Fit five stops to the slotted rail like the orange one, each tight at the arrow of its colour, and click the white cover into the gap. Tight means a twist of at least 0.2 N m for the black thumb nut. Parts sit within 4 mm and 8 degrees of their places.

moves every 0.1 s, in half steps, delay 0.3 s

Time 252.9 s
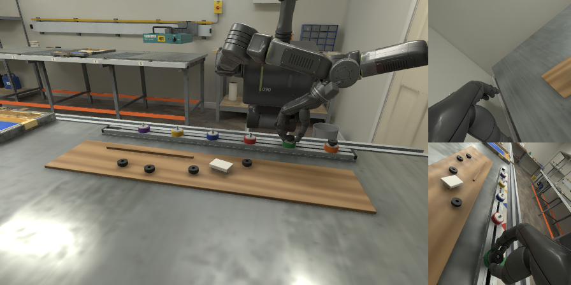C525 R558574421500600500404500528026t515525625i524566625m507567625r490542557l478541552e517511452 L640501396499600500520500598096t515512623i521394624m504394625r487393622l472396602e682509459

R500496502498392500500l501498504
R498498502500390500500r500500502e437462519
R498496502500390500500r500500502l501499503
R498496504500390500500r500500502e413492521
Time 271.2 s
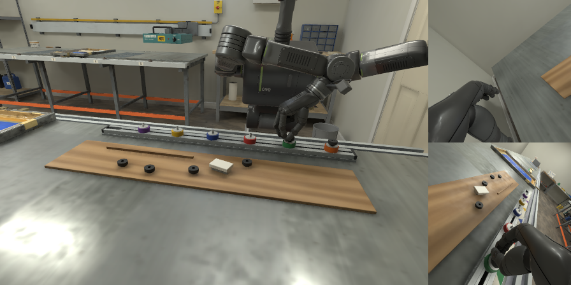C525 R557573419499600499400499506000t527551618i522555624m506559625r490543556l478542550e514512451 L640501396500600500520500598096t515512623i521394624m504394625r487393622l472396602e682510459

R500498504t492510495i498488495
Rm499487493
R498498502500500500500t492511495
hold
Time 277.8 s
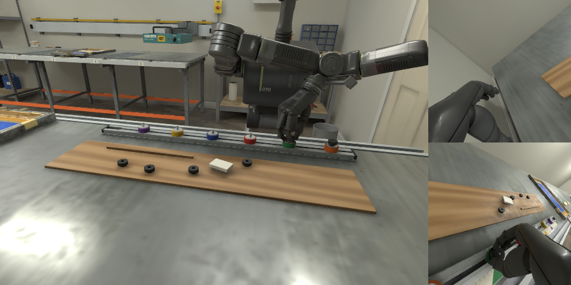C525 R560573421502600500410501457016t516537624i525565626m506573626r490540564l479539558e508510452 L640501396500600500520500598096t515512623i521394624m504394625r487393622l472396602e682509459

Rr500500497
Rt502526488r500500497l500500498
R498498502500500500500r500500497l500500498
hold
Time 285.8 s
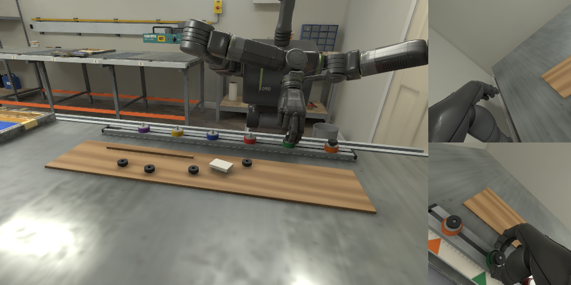C525 R560573421500600500488500401031t515524624i523570626m506570626r490540566l479539558e486508457 L640502396500600500520500598096t515512623i521394624m504394625r487393622l472396602e682509459

R486496503500508500500
R488496503500510500500i500493500m500494500
R492498503500512500500t500504500i500493499m500500499
R498498502500514500500t500504500i500498499
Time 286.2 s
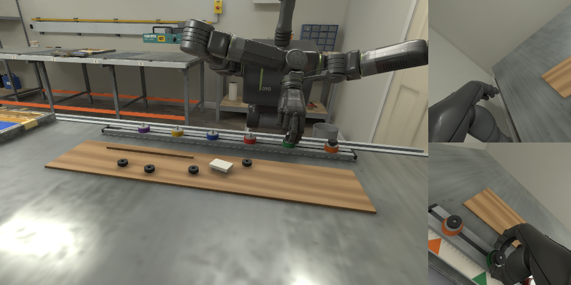C525 R560573421500600500487500401026t515526624i524567626m506568626r490540566l479539559e485508457 L640501396499600500520500598096t515512623i521394624m504394625r487393622l472396602e682509459

R498498504500520500500t500501500i500497499m500497499
R498498502500536500500t501510497i499493498m500492498r500500498l500500499
R498498502500552500500t502520493i498487496m500487496r500500497l500500497
R498498502500560500500t504527489i497484495m499485494
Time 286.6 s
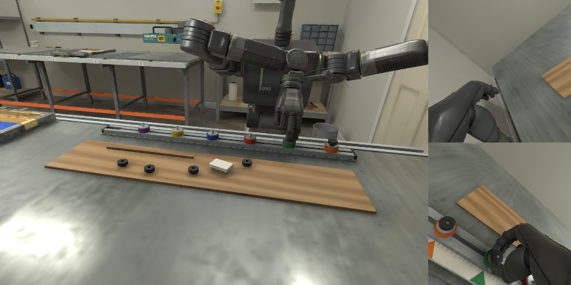C525 R559573421500600500478500403020t515530625i524563626m506567625r490540566l479539559e487508457 L640502396499600500520500598096t515512623i521394624m504394625r487393622l472396602e682509459

R498498502500562500500r500500497
R496498504500562502500t508525490m499485494r500500497l501501498e551498490
R494496504500560502500l501501498
R494496504500548502500t513524491r500500497l501501498
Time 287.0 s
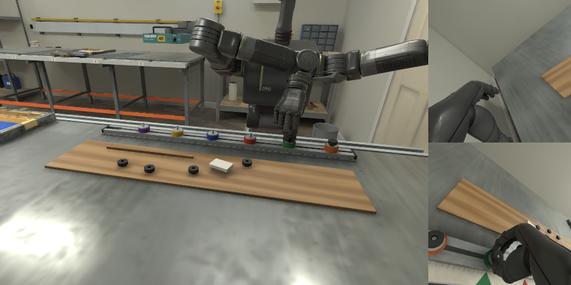C525 R559573421500600500445500416016t511532623i525560625m506565625r490540564l479539557e497508454 L640502396499600500520500598096t515512623i521394624m504394625r487393622l472396602e682509459

R492496507502532500500t515525490i496488495r500500497l500500498
R492498507502524500500
R498496504500492500500t516525490m499484493r500501497l500500498
hold
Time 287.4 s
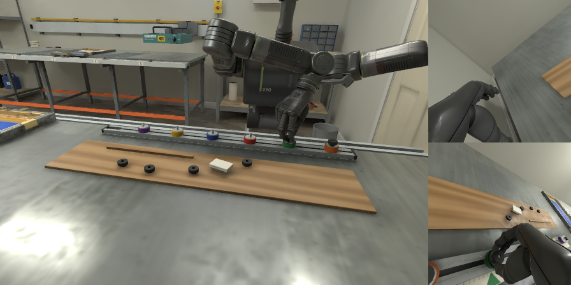C525 R559573420500600500419500441015t507532623i525559625m506566626r490540560l479541554e504508453 L640502396499600500519500598096t515512623i521394624m504394625r487393622l472396602e682509459

Rt517525490i496487495l500501498
hold
R496496504500502500500t517525490r499501499
Rt510515496i497492498m500491497r500501500
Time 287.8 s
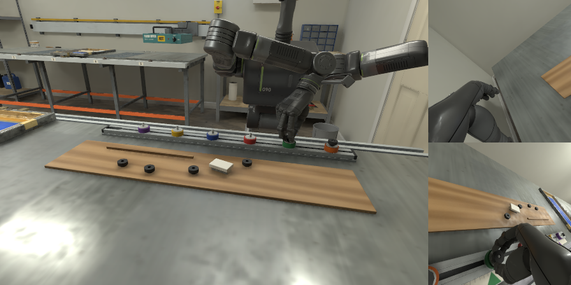C525 R559573420500600499421500439015t509532623i525560625m505565625r490541557l479541552e504508453 L640501396500600500520500598096t515512623i521394624m504394625r487393622l472396602e682509459

Rt501501500i500499500m500499500r500500501l500500501
R496494502t500499500i500501500m500501500r500499501
Rt500499500i500501500m500501500
R498492502t501498499i499502499m500502499
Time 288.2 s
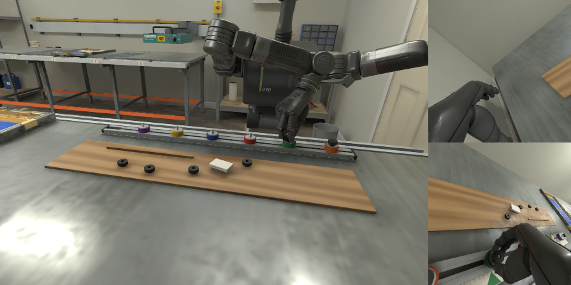C525 R559573420500600499420500439016t509531623i526560626m505566626r490541557l478541551e504508453 L640501396499600500520500598096t515512623i521394624m504394625r487393622l472396602e682509459

R498490502t501498499i499502499m500502499
R498480502t503492500i500509499m500507500r500500502l500500502e506482506
R494460500500498500500t504487501i500516499m500512500l501498505e503460516
R481448489500490500500t504487501i498515500r500501505e488454521
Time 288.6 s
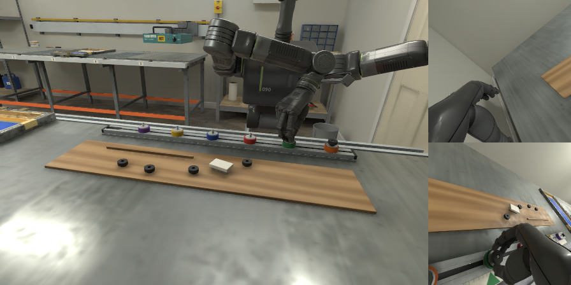C525 R559572421500600500420500440022t509529623i526564625m505568625r490540558l478541552e504508453 L640501396500600500520500598096t515512623i521394624m504394625r487393622l472396602e682509459

R458456473500476500500t503492501i498508501m501505500r500500504l500500503
R437476463500466500500t502497501l500500502
R428490453500460500500r500500502l500500502
R428494451500458500500t501500500i500499500r500500502
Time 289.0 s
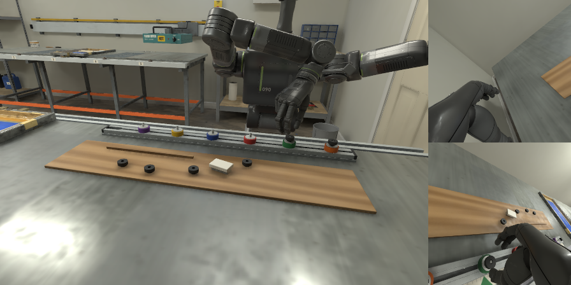C525 R555564418500600500425499434049t513516624i524579625m506580625r490541562l479540557e500500457 L640501396499600500520500598096t515512623i521394624m504394625r487393622l472396602e682509459

R430498453500458500500r500500502e413526521
R428498455500460500500r500500502e417530522
R428498455498460500500l501499501
R430500455498462500500
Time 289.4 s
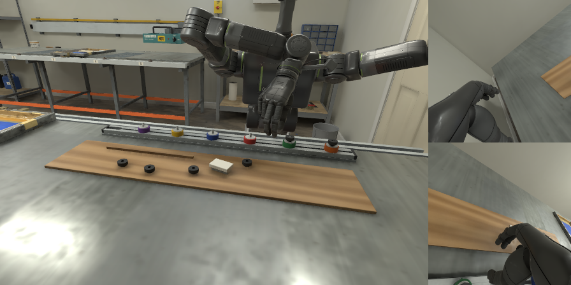C525 R541563408500600500447500415049t514515624i524579626m506579626r490540565l478540559e482502461 L640502396500600500520500598096t515512623i521394624m504394625r487393622l472396602e682510459

R435508459500464500500
R445518466500470500500
R466530481498482500500
R488528495498492500500
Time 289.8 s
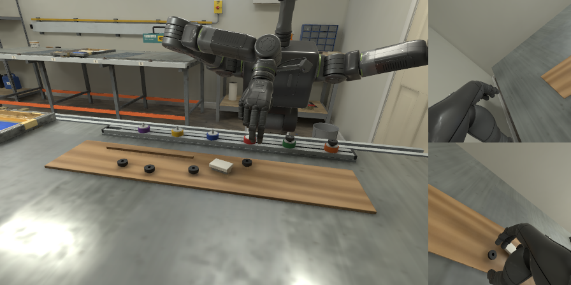C525 R527564398499600500472500404049t515515624i524579626m506579626r490540566l479539560e468508466 L640501396499600500520500598096t515512623i521394624m504394625r487393622l472396602e682510459

R498516502
hold
hold
hold
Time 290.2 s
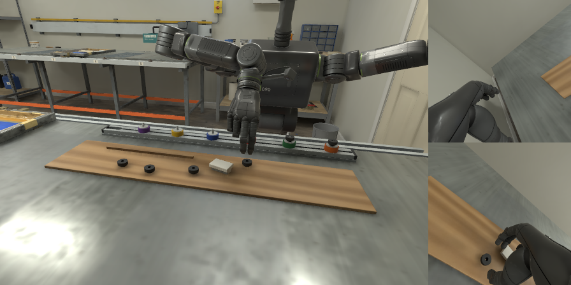C525 R523569396499600500480500402049t515515624i524579626m506579626r490540566l479539560e464512468 L640502396499600500520500598096t515512623i521394624m504394625r487393622l472396602e682510459

R500514500500500498500t500505500i500494500m500495500
R502530500
R500542500i500494500m500495500
R500540500t500504500i500494500m500495500
R498534502t500504500i500494500m500495500
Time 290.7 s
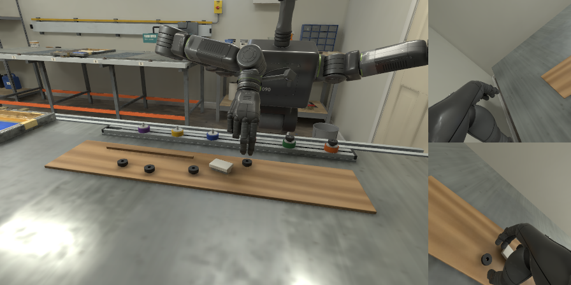C525 R523571395500600500480500402044t515517624i524576626m506577626r490540566l479539560e464514467 L640501396499600500520500598096t515512623i521394624m504394625r487393622l472396602e682510459

R498526502t500504500i500494500m500495500
R498514502t500504500i500493500m500494500
Rt500504500i500494500m500494500
R500498502t500504500i500493500m500494500
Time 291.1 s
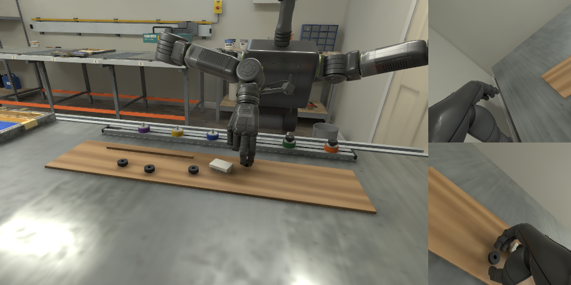C525 R523579395500600500480500402032t515522624i524568626m506570626r490540566l479539560e464518466 L640502396499600500520500598096t515512623i521394624m504394625r487393622l472396602e682510459

Rt500505500i500493500m500494500
Rt500502500i500493500m500494500
Rt500503499i499497499m500498499
Rt501508498i499497498m500498498r500500498l500501499
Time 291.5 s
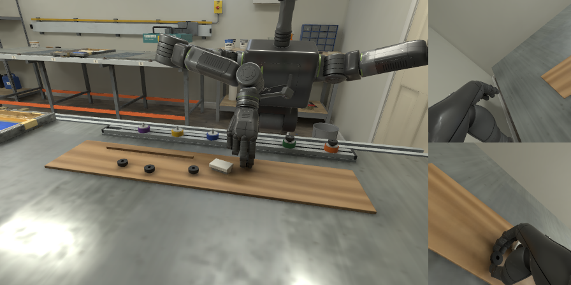C525 R523581395500600500480500402021t515526625i524561626m506564626r490540566l479539560e464518466 L640501396499600500520500598096t515512623i521394624m504394625r487393622l472396602e682510459

Rt502514496i498496497m500497497r500500497l500500497
Ri499495498m500496498l501500497
Rt501513497i499493498m499494498r500500497l501500497
Rr500500497l501501497
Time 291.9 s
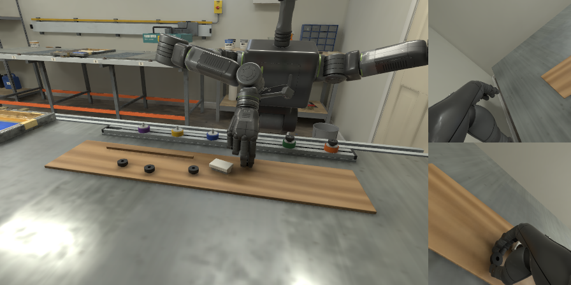C525 R523581395500600500480500402019t515526624i524559626m507562625r490540565l479539559e464518466 L640501396499600500520500598096t515512623i521394624m504394625r487393622l472396602e682510459

R498484502t500511498
R498462502m500494498r500500497l500500498
R498440504t501512497l500500498
R498426506500498500500r500501497l500500498
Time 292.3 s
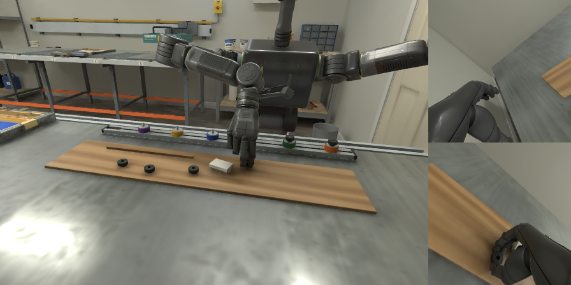C525 R523581395500600500480500402018t515527624i525559626m506562625r490540561l479540555e464518466 L640501396499600500520500598096t515512623i521394624m504394625r487393622l472396602e682510459

R501430514500490500500
R502448528500478500500l500501498
R503472540500468500500r499501498
R504486546500464500500
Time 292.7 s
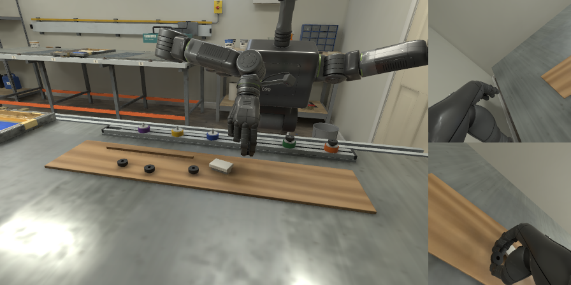C525 R523569396500600500481500402018t515527624i525559626m506562625r491541558l479540553e463512468 L640501396499600500520500598096t515512623i521394624m504394625r487393622l472396602e682510459

R506496548500462500500e466502531
R506498548500462500500r500502499l500501500
R506498548500464500500
R506496546500464498500
